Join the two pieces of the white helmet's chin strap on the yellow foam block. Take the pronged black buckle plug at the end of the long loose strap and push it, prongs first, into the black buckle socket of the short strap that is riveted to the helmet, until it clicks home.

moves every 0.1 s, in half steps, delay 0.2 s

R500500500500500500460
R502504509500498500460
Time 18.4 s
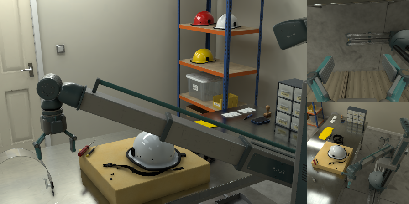C518 R421639529500600500587500549096e444592531

R506510524500496500460
R510520550500490500460
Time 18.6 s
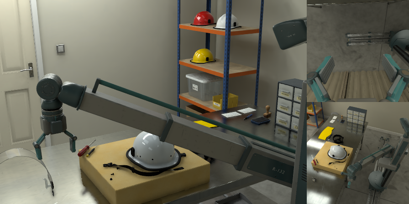C518 R421639529500600500587500549094e444592531

R513528577500484500470
R519536601500478500500
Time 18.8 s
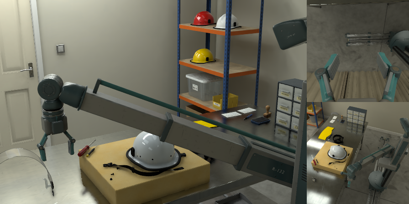C518 R422640532500600500586500551071e444592533

R524540619500470500500
R527542630500464500500
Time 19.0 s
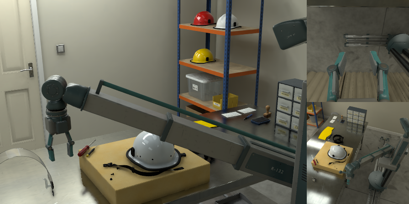C518 R423643539500600500583500555048e446594538

R526544636500460500500
R528542637500456500500
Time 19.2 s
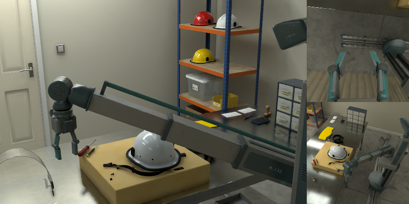C518 R425646550500600500578500563048e448598547

R528540637500454500500
R528538637501452499500
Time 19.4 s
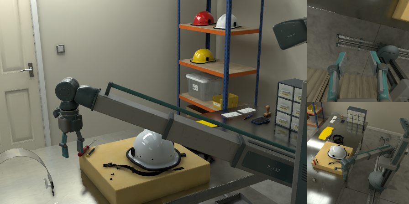C518 R428650562500600499569501572048e450601559

R526538636501450499500
R526540636500448500500
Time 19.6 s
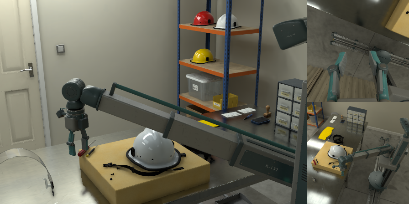C518 R430654575500600499558501582048e453605570

R526538636500448500500
R528538637501450501500
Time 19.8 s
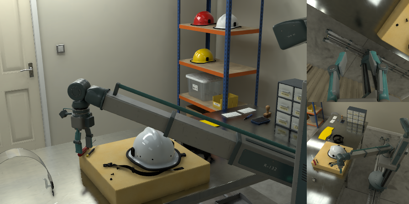C518 R433657587500600499544500590048e455608581

R528538637501452501500
R526540636501454501500
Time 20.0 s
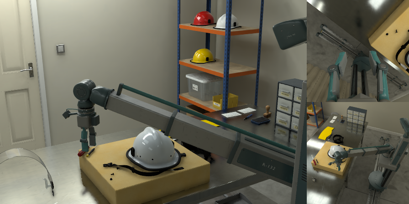C518 R435661600500600499529501596048e457611592

R526542636501456499500
R528544634501458499500
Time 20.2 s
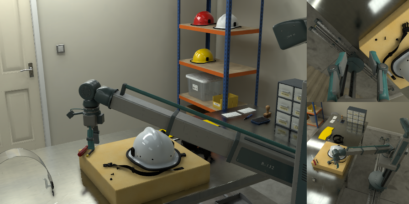C518 R438664612500600499514501599048e460614603

R527546633501462499500
R525552631500468500500
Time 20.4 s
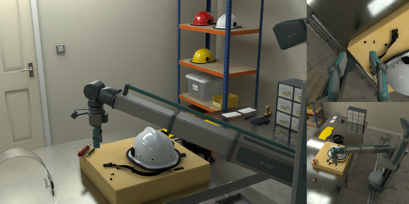C518 R440668624500600500501500600048e462618614

R525558629500474500500
R524562619501484501500
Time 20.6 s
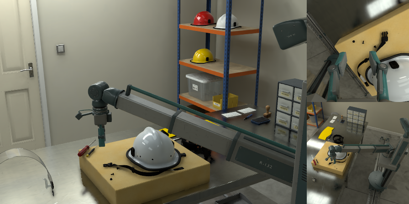C518 R442673636500600500489500599048e464621625

R522566604
R518564581
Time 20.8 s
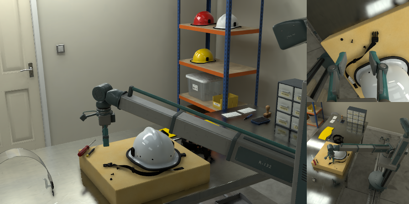C518 R445678648500600499481501598048e466626635

R511562560
R507552537
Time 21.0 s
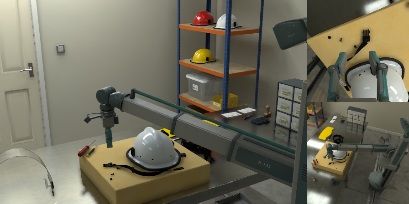C518 R447684657500600500479500598048e468631644

R505540523
R502526511
